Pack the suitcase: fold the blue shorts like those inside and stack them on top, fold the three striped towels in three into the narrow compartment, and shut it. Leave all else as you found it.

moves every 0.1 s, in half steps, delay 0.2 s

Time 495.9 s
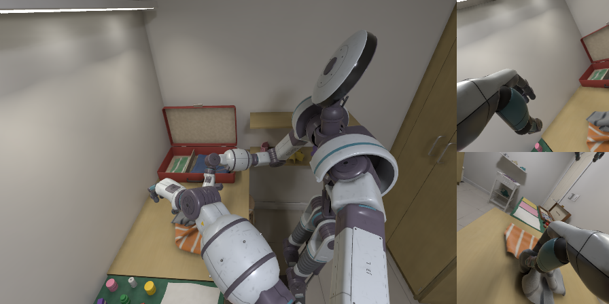C534 R462740464493597477474476406000t527552653i524573657m506565651e571716537 L437648381462589527573546449048t521477654i530409655m506408655e544637264

R493510503 L467566540497496497500t500496500m500503500
R493510503500502500500 L466568542498498498500t500499500m500502500
R494510501 L466566544498498498500t500494499i500504499m500503499e457542537
R494510501 L466566542497496497500t500499500i500500499m500501500
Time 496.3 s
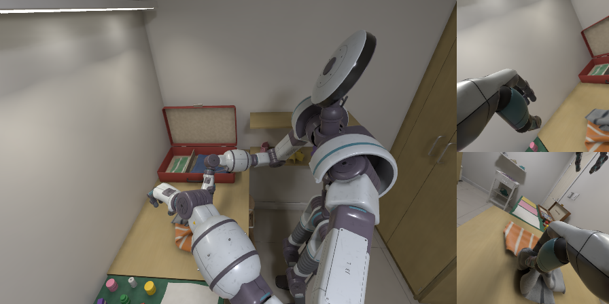C534 R460742464493597477474476407000t527552653i524573657m506565651e571716537 L430660388464590525575544450039t521472653i530413655m506412655e536645269

R493510503 L466566542497496497500t500499500i500499500
R493510505500502500500 L466566544498496498500m500499500
R493512503 L464566541498496498500
R494512501 L466566542497498497500
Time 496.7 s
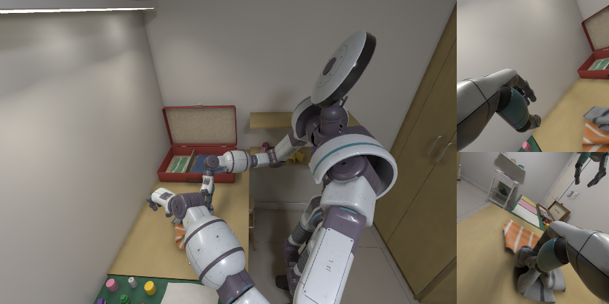C534 R459744465493597477473476407000t527552653i524573657m506565651e570717536 L422677399466592522577540451037t521470653i530413654m506414655e525657280

R494510501 L466568542497498497500
R493510503500502500500 L466568542497496497500
R493512503 L466566542
R495510503 L469558538498498500500e476530544
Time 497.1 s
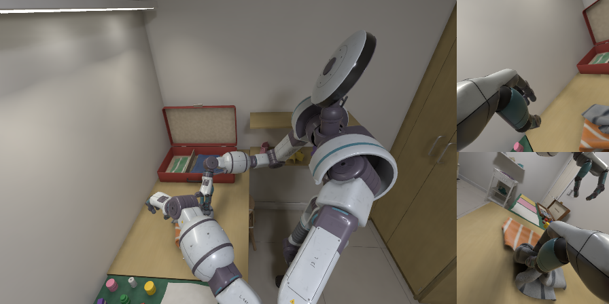C534 R457746465493597477472476407000t527552653i524573657m506565651e570717535 L414692407469593519580536452037t521471653i530413655m506413654e518666291

R496508501 L475550531498498500500e479522538
R496506501 L480536524498498500500
L486526515
L492514506500498500500
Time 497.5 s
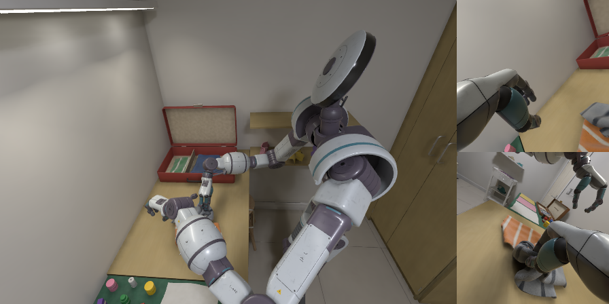C534 R456748466493597477472476407000t527552653i524573657m506565651e569717535 L408703415470594517581535452037t521471653i530413655m506413654e513672300

R500500498
hold
L502500500
hold
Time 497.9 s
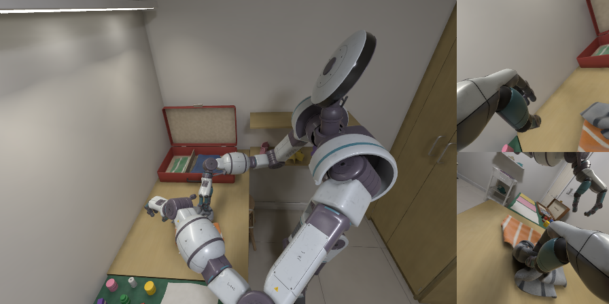C534 R456749466493597477472476407000t527552653i524573657m506565651e569717535 L407705416470594517581535453037t521471653i530413655m506413654e513673301

hold
L500500502
hold
hold
hold
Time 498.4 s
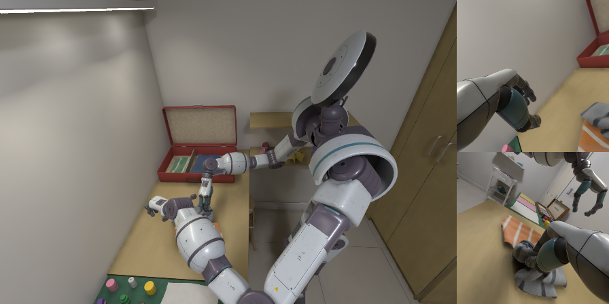C534 R456749465493597477472476407000t527552653i524573657m506565651e569717535 L407705416470594517581535453037t521471653i530413655m506413654e513673301

Rt497522490i505473490m501500500
Rt496503497i505489496m500510502
Rt494482500i504512499m500515502
Rt493478500i503516498m500520502
Rt494474500i502519499m500516502
Rt498485500i501511498m500511501
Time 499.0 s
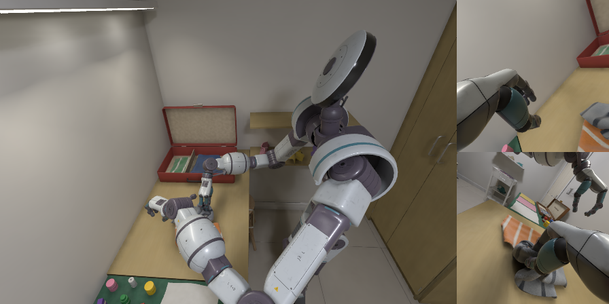C534 R456749465493597477472476407005t526548653i528573656m506573653e569717535 L407705416470594517581535453037t521471653i530413655m506413654e513673301

Rt499494500i500503499
hold
hold
hold
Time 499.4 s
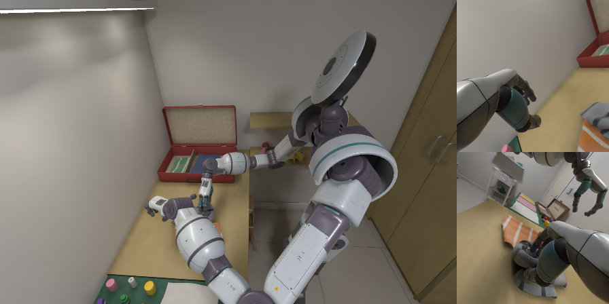C534 R456749465493597477472476407045t521525653i530590654m506590654e569717535 L407705416470594517581535453037t521471653i530413655m506413654e513673301

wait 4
R500494502500502500500 L499504504
R501482504500506500500 L498508510
R505468507500508500500 L498514516
R506454510500512500500 L497520522500498498500
R507448514500516500500 L495528530498496498500
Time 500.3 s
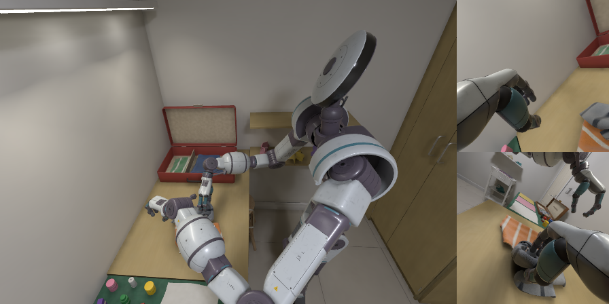C534 R456747466492597477470476408044t521525653i530590654m506590654e570717535 L407706417470594517581535453037t521471653i530413655m506413654e513674302

R508446518500520500500e524498512 L493532539498496500500
R511452523500524500500e530502511 L492536545498496500500
R514458528500528498500 L493538550498496500500
R516466530500530498500 L497544551498494498500
